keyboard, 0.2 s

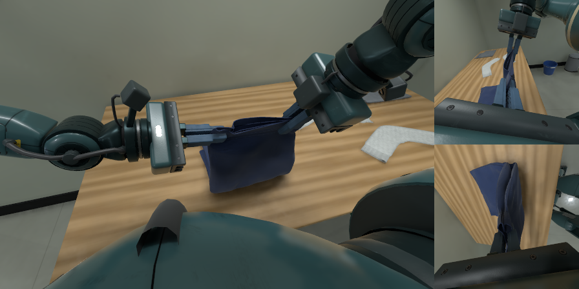R 133 222 244, -32 91 26, 24 34 -91, 6. L 2 220 218, 92 24 32, 22 36 -91, 5. Base. Head -14 49. Camera 1284, 0 75 66, 100 0 0

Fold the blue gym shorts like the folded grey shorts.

R> f20 L> f19 x1
